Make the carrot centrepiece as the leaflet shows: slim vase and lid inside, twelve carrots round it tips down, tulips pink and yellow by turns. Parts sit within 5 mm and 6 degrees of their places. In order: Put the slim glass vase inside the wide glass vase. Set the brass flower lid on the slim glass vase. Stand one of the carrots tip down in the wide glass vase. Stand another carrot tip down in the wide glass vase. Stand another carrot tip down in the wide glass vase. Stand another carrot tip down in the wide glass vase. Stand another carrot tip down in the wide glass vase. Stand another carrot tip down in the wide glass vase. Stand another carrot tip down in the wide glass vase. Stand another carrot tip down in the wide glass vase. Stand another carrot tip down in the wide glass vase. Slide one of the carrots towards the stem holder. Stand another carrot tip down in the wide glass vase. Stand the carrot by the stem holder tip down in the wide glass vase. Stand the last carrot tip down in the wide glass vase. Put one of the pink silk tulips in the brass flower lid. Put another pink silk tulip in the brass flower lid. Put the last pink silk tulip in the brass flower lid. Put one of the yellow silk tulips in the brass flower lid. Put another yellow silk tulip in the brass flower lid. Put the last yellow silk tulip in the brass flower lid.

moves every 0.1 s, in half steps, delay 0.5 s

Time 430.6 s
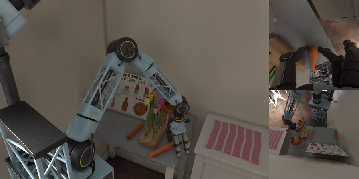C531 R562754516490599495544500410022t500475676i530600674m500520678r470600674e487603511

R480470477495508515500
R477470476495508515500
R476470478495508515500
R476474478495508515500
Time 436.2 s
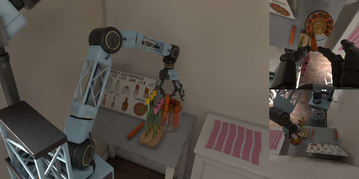C531 R554699562502599487597496478020t500477675i530595676m500520678r470594676e469589502

R500516498
R500512500
R500506500
R500504500
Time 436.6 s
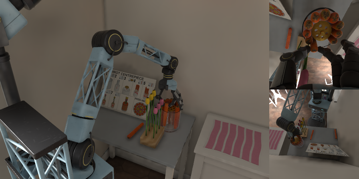C531 R554715561502599487597496478020t500477675i530595676m500520678r470594676e471594508

hold
hold
Rt500506498m500489496
Rt500499500m500499500
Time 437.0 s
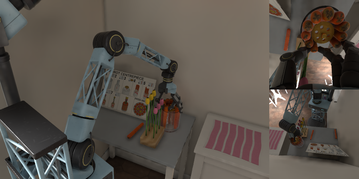C531 R554719562502599488597495478020t500477675i530595676m500520678r470594676e472595509

Rm500501500
hold
Rt500499500m500501500
hold
Rt500495500m500504500
Rt500495500
Rt500496500i500502499r500502499
Rt500499500i500514493m500502500r500515492
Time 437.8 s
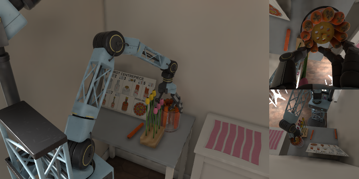C531 R554720562502599488597495478023t500476675i530595676m500522678r470594676e472595510

Ri500520489r500517491
Ri500517490r500517490
Ri500515489r500516489
R500498500i500511491r500513490
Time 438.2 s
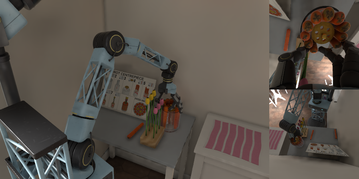C531 R554720561502599488597495478031t500472676i530595676m500526678r470594676e472595510

Ri500509493r500509492
R500496500r500504496
Rr500504496
R500496500r500503497
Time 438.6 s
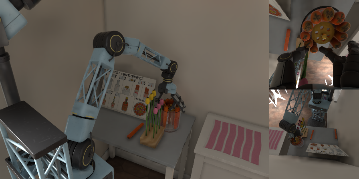C531 R554720561502599488597495478033t500471676i530614666m500527678r470612667e472595510

R500484500
R500462498
R498434498r500503497
R496408501500498500500r500503497
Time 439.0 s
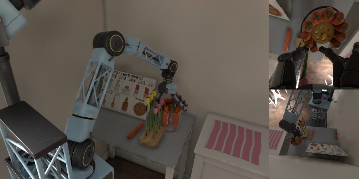C531 R554719562502599488597495478033t500471676i530624657m500527678r470620661e472595509

R468408512500490500500r500503497
R419434526500478500500r500503497
R383466539500468502500r500504496e456460457
R373486542500464502500e473464452
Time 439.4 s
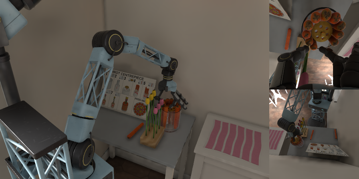C531 R554712561502599488597495478033t500471676i530624657m500527678r470618663e470593507

R377494540500464502500r500506495e478470457
R373498540500464502500e482476465
R375500542500458502500e479482473
R388500536500446502500r500505496e478486477
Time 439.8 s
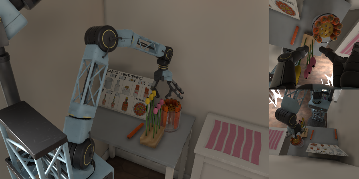C531 R543698565503599489599495488033t500471676i530624657m500527678r470616665e464587501

R400502530501434504500r500505496e486488478
R421502522501422506500r500505496
R447504511501412506500r500504496
R470506503501410506500r500503497
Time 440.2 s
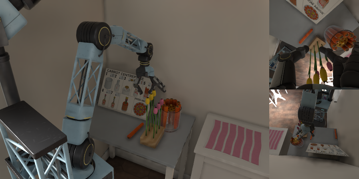C531 R517697574506599490599496515033t500471676i530624657m500527678r470617663e458580492

R484504499501412506500
R493506495501414506500
R495506493499416506500
R496504490499418504500
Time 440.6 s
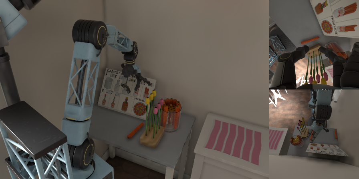C531 R497698580508600495573498568033t500471676i530624657m500527678r470622659e455577486

R496502478501418504500
R497500462501420504500
R501498445499422504500
R505498422499426504500
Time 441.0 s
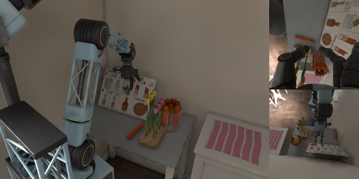C531 R494699579506600499525499597033t500471676i530624657m500527678r470624657e458576483

R509498399496430503500
R510512385496438503500
R512538384496446501500
R510578407496460501500
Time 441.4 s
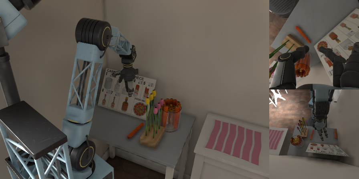C531 R493699573503600502466499594033t500471676i530624657m500527678r470624657e460574477

R505608438498476500500
R503632473498488500500
R503636491
R500632498
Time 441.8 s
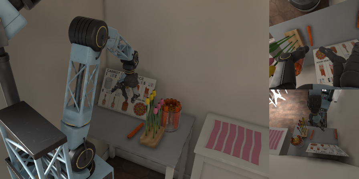C531 R495701552500600501426499567033t500471676i530624657m500527678r470624657e458569463

R498624500
R498596500
R500564502
R500530500502500500500
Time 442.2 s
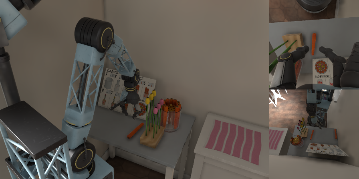C531 R496724541500600500416500554033t500471676i530624657m500527678r470624657e463570465

R500510500
hold
hold
R498520500500502500500t500499500m500501500
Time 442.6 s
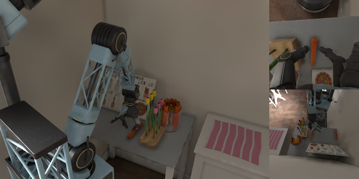C531 R496749541500600500416500554033t500471676i530624657m500527678r470624657e476581484

R496540499500506500500t500498500m500502500
R494552499
R496546499m500501500
R498536498500502500500
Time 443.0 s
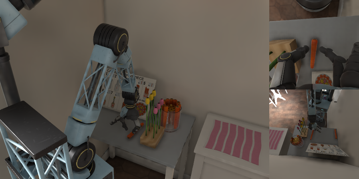C531 R496750541500600500416500554033t500471676i530624657m500527678r470624657e477581484

R500526500
R500512500
hold
hold
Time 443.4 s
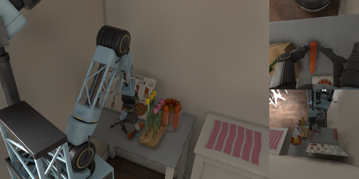C531 R495758541500600500417500556036t500470676i530624657m500529678r470624657e479585490

Rt500502500m500497500
R500502498500498500500t500504500m500495500
hold
Rt500504500m500495500
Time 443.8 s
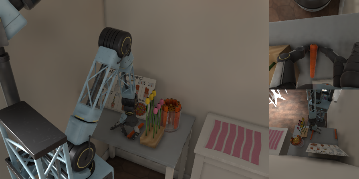C531 R495762541500600500418500557036t500469675i530624657m500529678r470624657e480588494

Rt500504500m500495500
Rm500495500
Rt500504500m500495500
Rt500501500m500501500
Rt500502499i500499501m500496498r500499501
Rt500505499i500496504m500491497r500493506
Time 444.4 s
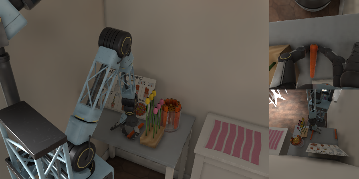C531 R495762541500600500417500556029t500472675i530624657m500524678r470624657e480588494

Rt500507498i500493506m500487496
Ri500491507r500492506
Rt500508498i500490507r500492506
Ri500493505r500492506
Rm500490497r500492505
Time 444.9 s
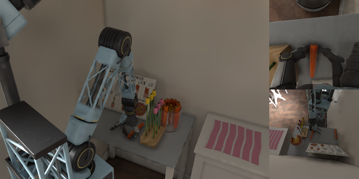C531 R495762541500600500417500556024t500474675i530624658m500521678r470624657e480588494

Rt500507498i500501499r500492505
Rm500491497r500492505e517502495
Rr500492505e527504489
Rr500492505e530506485
